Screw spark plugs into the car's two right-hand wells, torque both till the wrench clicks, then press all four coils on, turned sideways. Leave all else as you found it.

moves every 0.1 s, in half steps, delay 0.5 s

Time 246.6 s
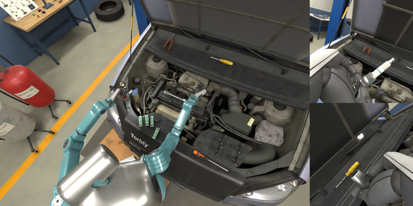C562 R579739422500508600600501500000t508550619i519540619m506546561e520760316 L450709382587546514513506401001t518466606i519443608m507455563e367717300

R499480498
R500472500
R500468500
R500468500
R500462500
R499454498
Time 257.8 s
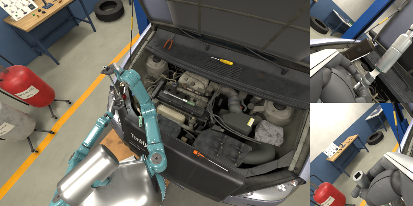C562 R423653386405531499505519598000t509552618i519538619m506547562e484704349 L432741387593504536536495407001t518466606i519443607m507455563e363747284

hold
R500498500
hold
hold
R499498498501500502500 L500498500501500502500
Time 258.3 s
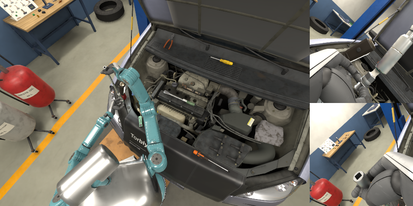C562 R423653386406534498506523597000t509552618i519538619m506547562e484701349 L432741387593504536536495407001t518466606i519443607m507455563e363747284

R499498498503500503500 L498498501503500503500
R500498500507500505500 L497498503505500503500
R502498499508500506500 L498500504507500505500
R502500499508500509500 L498500504508500506500
R500498500509500511500 L500500503507498508500
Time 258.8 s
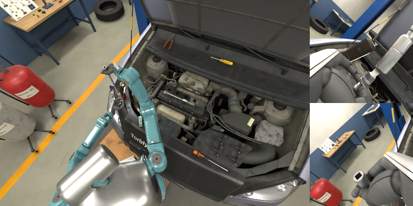C562 R423653386406534498506523597000t509552618i519538619m506547562e484701349 L432741387593504536536495407001t518466606i519443607m507455563e363747284

R500498500511500509500 L497498503507498508500
R500498500511500509500 L498498501508500506500
R500498500511500509500 L497498503508500506500
R500500500511500509500 L498500504508500506500
R500498500508500509500 L500498503507500505500
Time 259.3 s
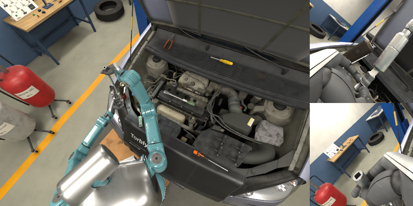C562 R423653386404529500505518598000t509552618i519539619m506547562e484705349 L432741388593506536536502407002t518466606i519443607m507455563e363746284

R500498500505500506500
L500498500501500502500
hold
hold
hold
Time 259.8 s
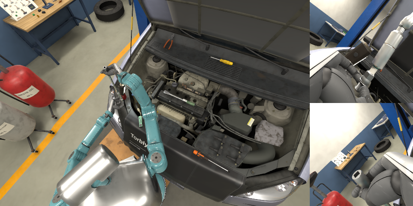C562 R423652386402521502504509600000t509552618i519539619m506547561e484711349 L431741389593509537536510407002t519466606i518443608m507455563e363745285

Rt508523486i502490494
Rt507517491i501496498
Rt506512495i500501501
Rt506510497i500502502
Rt506507498i499503502
Rt506505498
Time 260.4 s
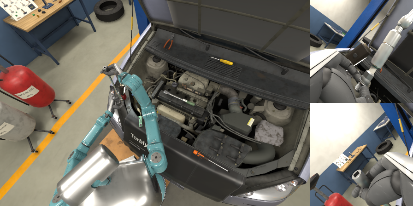C562 R423652386402519502504508600000t509552618i519539619m506547561e484712348 L431741389592509537536511407002t519466606i518443608m507455563e362745285

Rt506504499
Rt506502500
Ri499502501 L500500500
Rt506502500 L497500505
Rt506501500 L492498509t499494497
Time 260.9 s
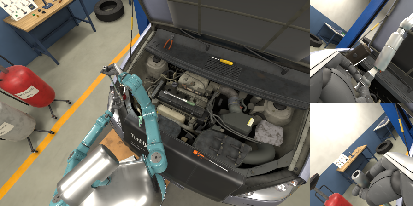C562 R423652386402519502504508600000t508551619i519543622m506547562e484712348 L431741389592509537536511407002t519466606i518443608m507455563e362745285

Ri499503501 L491498514
L489498515
hold
hold
hold
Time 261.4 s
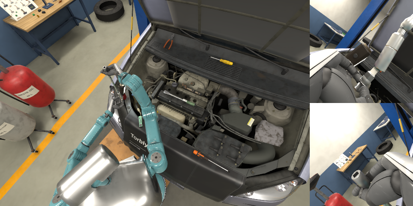C562 R423652386402519502504508600000t508551619i518543622m506546562e484712348 L431741390592509537536511407002t519466606i519443608m507455563e362744286

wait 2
R500500500499500496500 L498500501
R500500500496500493500 L497498503
R502500499492500488500 L494498502
R502500499492500485500 L494498502
R499498498494500487500t506500501 L495498504
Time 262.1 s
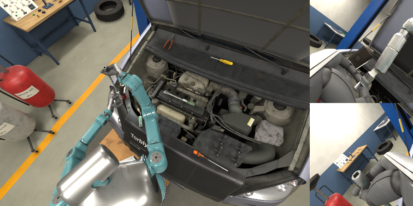C562 R423652386402519502504508600000t508550619i518543621m506546562e484713348 L429740392592509537536511407001t518466606i518443608m507455563e361741288

R499498498494500490500
hold
R502500499
hold
hold
